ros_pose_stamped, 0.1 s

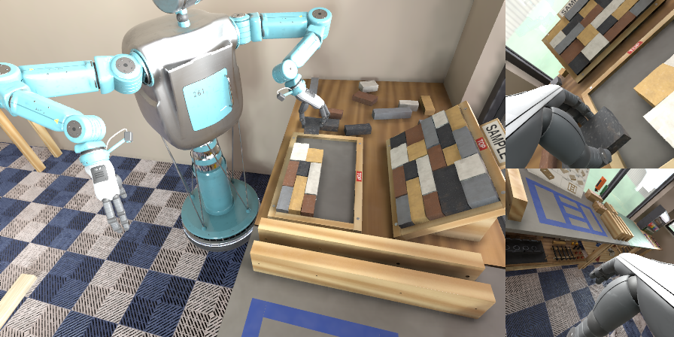R 380 -475 164, 0 -1 -100, 91 -42 0, 96, tips 15 -12 123, 21 106 124, 4 106 125. L 442 243 81, 0 1 -100, -85 -53 0, 49, tips 16 -14 124, 21 -79 125, 4 -79 125. Base. Camera 1005 -527 715, -58 46 -67, 69 72 -10
right_pose: {position: {x: 0.3802, y: -0.4748, z: 0.1638}, orientation: {x: 0.843, y: 0.537, z: -0.001, w: 0.003}}
right_gripper: {position: 0.0960}
right_thumb: {thumb_x: 0.0150, thumb_y: -0.0120, thumb_z: 0.1231}
right_index: {index_x: 0.0212, index_y: 0.1056, index_z: 0.1243}
right_middle: {middle_x: 0.0040, middle_y: 0.1063, middle_z: 0.1253}
left_pose: {position: {x: 0.4418, y: 0.2433, z: 0.0806}, orientation: {x: -0.876, y: 0.483, z: 0.002, w: 0.003}}
left_gripper: {position: 0.0495}
left_thumb: {thumb_x: 0.0157, thumb_y: -0.0143, thumb_z: 0.1244}
left_index: {index_x: 0.0205, index_y: -0.0785, index_z: 0.1253}
left_middle: {middle_x: 0.0042, middle_y: -0.0789, middle_z: 0.1253}
base: {forward: 0.0000, left: 0.0000, turn_left: 0.000}

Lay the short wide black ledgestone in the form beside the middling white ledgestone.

right_pose: {position: {x: 0.3802, y: -0.4746, z: 0.1637}, orientation: {x: 0.843, y: 0.537, z: -0.001, w: 0.002}}
left_pose: {position: {x: 0.4361, y: 0.2122, z: 0.0791}, orientation: {x: -0.869, y: 0.495, z: 0.003, w: -0.002}}
left_gripper: {position: 0.0349}
left_thumb: {thumb_x: 0.0176, thumb_y: -0.0437, thumb_z: 0.1173}
left_index: {index_x: 0.0201, index_y: -0.0587, index_z: 0.1214}
left_middle: {middle_x: 0.0044, middle_y: -0.0683, middle_z: 0.1230}
